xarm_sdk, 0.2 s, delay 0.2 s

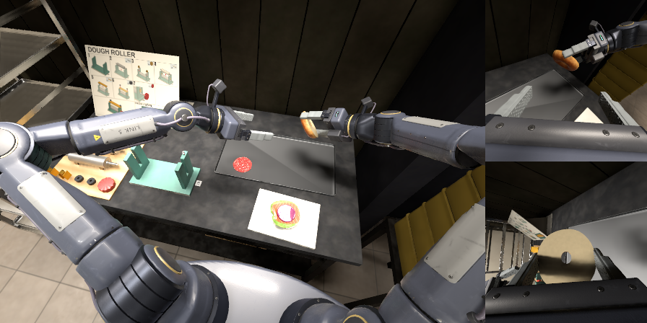R 615 -70 223, 38 78 -50, 15 -58 -80, 84. L 510 86 281, 47 -77 -43, -76 -60 25, 110. Base. Camera 45 18 748, 57 14 -81, 24 -97 0
right.set_servo_cartesian([615.0, -70.5, 223.1, -122.0, -19.8, -14.3])
right.set_gripper_position(651)
left.set_servo_cartesian([510.4, 85.8, 280.7, 149.9, -60.4, -25.1])
left.set_gripper_position(850)
base.move(0.0, 0.0, 0.0)

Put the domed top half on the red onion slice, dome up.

right.set_servo_cartesian([595.7, -53.6, 254.9, -109.6, -8.4, -22.0])
right.set_gripper_position(645)
left.set_servo_cartesian([517.0, 81.2, 295.7, 133.1, -66.7, -15.3])
base.move(-0.1, -0.1, 0.0)
